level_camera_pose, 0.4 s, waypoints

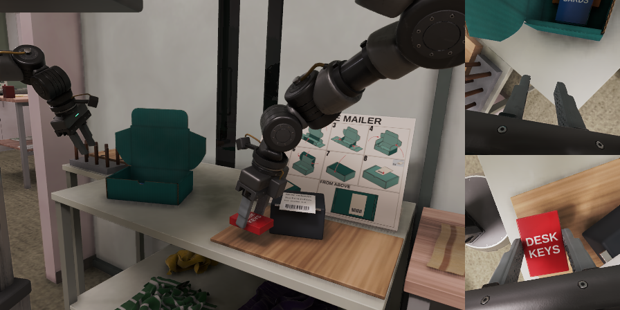R 47 282 672, -21 95 23, 63 -4 78, 52. L -433 208 998, 24 90 37, -17 42 -89, 34. Base. Camera 350, 1 22 98, 100 -3 0
R512570418479595523563496578052 L392552500524590537483542411034 B500500500

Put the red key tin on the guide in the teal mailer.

R500555433479592533553483583048 L395544501535590526485533407034
